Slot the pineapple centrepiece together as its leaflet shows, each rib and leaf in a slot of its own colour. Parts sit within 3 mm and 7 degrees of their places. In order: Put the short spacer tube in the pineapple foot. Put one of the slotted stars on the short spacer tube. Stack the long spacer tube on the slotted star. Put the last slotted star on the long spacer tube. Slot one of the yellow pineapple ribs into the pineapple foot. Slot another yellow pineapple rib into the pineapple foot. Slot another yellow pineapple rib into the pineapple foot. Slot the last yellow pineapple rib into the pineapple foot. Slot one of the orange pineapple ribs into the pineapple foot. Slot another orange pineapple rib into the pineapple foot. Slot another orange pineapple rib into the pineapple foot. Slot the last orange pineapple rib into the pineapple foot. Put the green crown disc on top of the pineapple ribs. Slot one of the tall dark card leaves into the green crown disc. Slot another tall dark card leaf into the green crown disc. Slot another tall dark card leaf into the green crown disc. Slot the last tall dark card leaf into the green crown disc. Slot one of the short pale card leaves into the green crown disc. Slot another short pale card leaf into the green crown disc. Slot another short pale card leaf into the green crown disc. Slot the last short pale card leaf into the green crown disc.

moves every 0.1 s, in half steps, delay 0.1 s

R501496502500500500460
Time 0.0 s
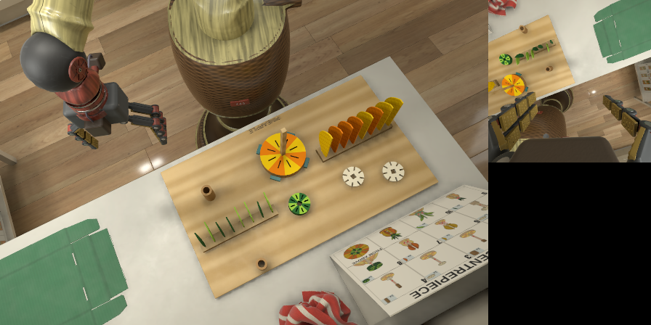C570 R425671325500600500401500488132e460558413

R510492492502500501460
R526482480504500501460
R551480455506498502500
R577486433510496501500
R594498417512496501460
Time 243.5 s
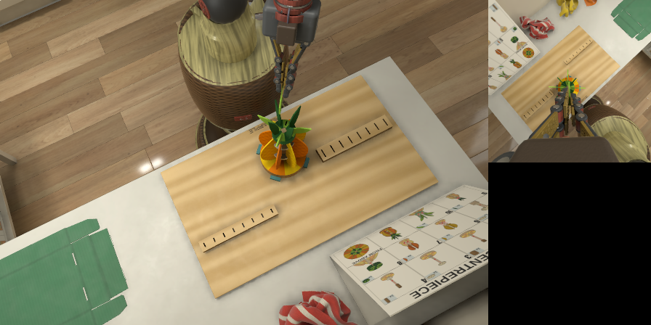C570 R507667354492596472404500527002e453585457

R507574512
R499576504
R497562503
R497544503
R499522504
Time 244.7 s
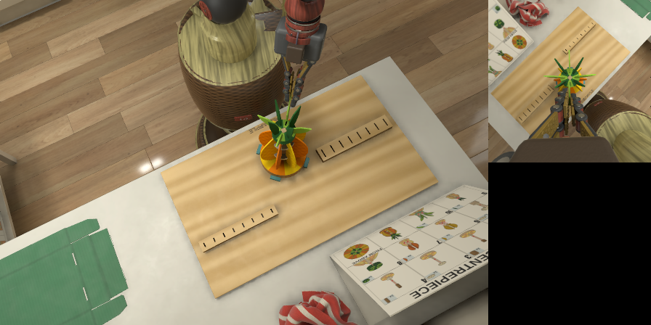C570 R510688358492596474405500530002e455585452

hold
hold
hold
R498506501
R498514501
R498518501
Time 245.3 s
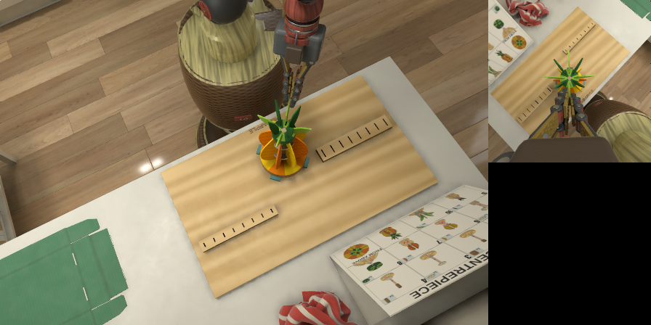C570 R510688357492596474405500530002e455585452

R498514501
R497512503
R497512503
R497518503
R498520501
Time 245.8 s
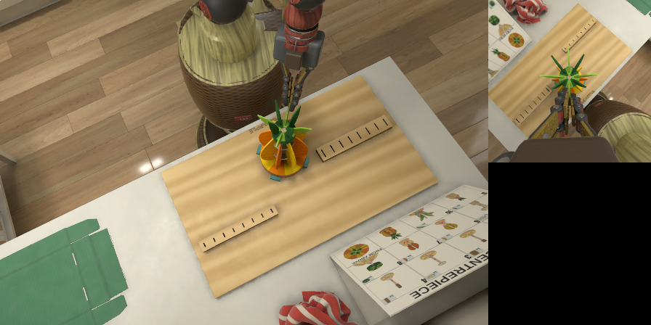C570 R510693357492596474405500530002e456585450

R498516501
R499508502
hold
hold
hold
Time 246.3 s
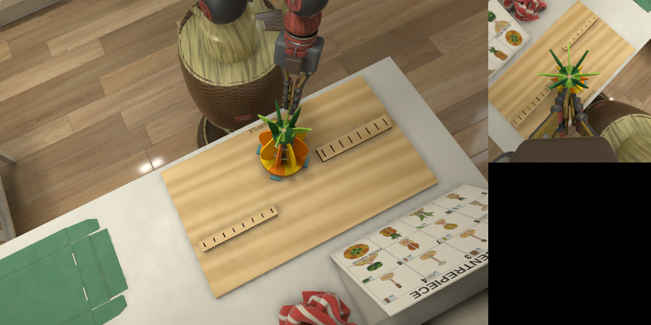C570 R510697357492596474405500530002e457585449

R498498501500502500510
R498498501500502500507
hold
hold
hold
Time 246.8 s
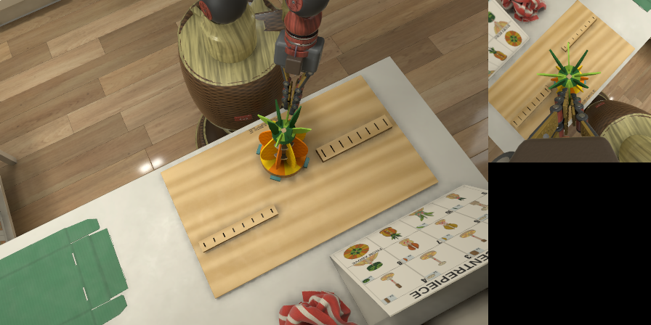C570 R510697357491596474405500531006e458585449

hold
hold
hold
R498472501
R498444501
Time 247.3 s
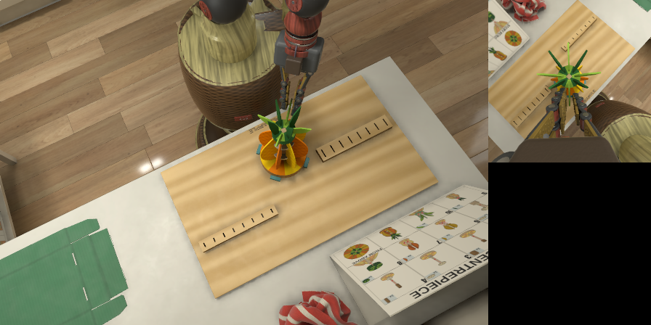C570 R510697357491596474405500531013e458585449

R498408501
R496386507
R488382524
R476398543
R470432560
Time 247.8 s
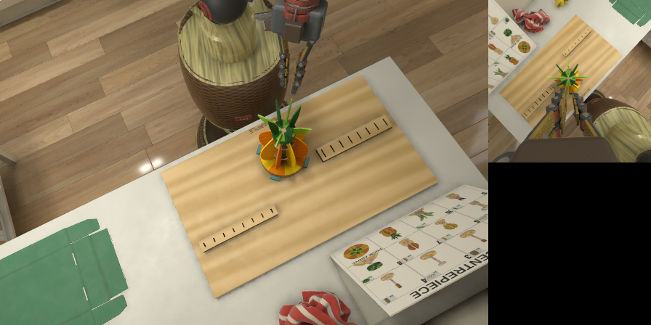C570 R508672361492596473405501531013e451586457

R469462564
R474484551
R483494535502500501500
R492498516
hold
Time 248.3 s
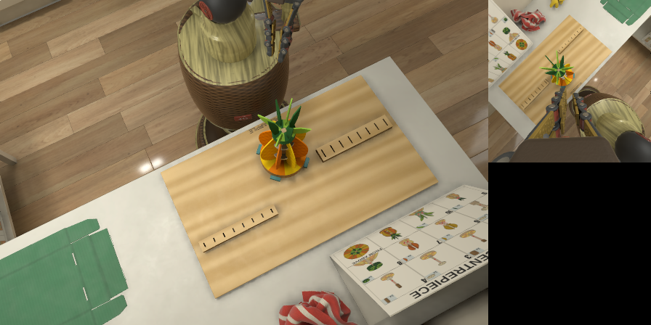C570 R502664373492596473405501531013e439591468

hold
R498498501
hold
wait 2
R497498503
hold
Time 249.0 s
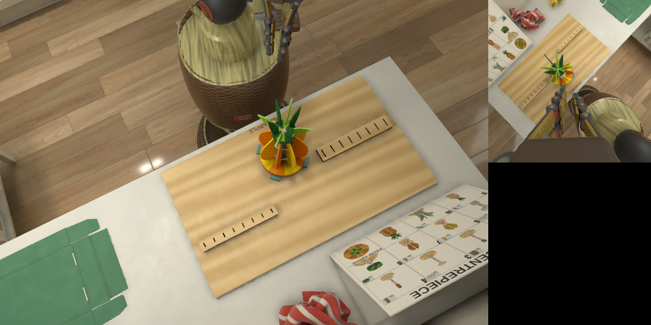C570 R502665373492596474405500531013e439591468

hold
hold
hold
hold
hold
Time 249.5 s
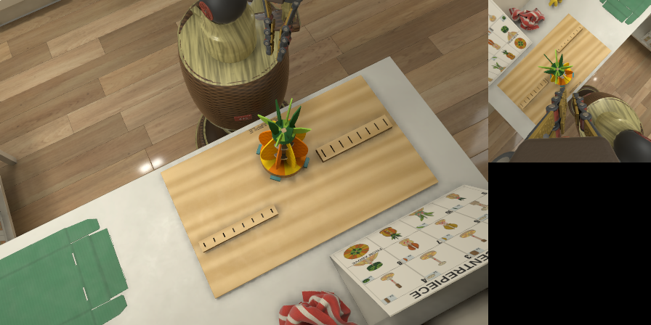C570 R502665373492596474405500531013e438591468

hold
hold
hold
hold
hold
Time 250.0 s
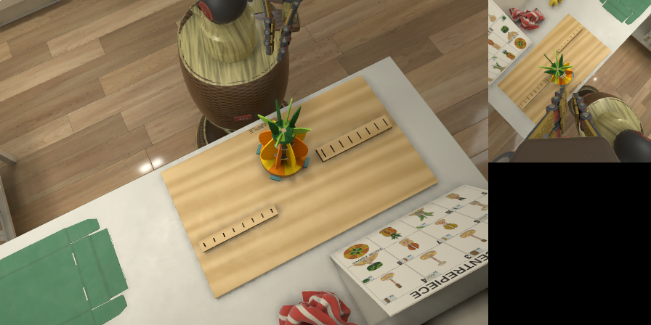C570 R502665373492596474405500531013e438591468

done
